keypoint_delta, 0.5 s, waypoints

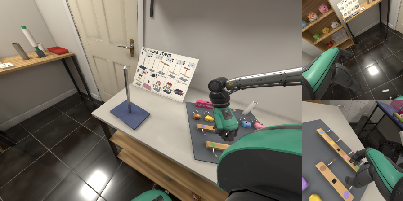R 347 388 252, 20 97 11, 22 7 -97, 43, tips 15 18 124, 24 76 125, 6 76 125, -10 40 66, -21 39 59. L -498 100 -121, 11 98 17, 87 -1 -49, 96, tips 15 12 123, 21 -106 124, 4 -106 125, -13 -107 122, -28 -104 102. Base. Head -26 34. Camera 1277, 4 67 74, 100 -7 0

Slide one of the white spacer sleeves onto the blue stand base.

R526524474583485444539472451t500500500m500499500r500500500l500500499 L500500500
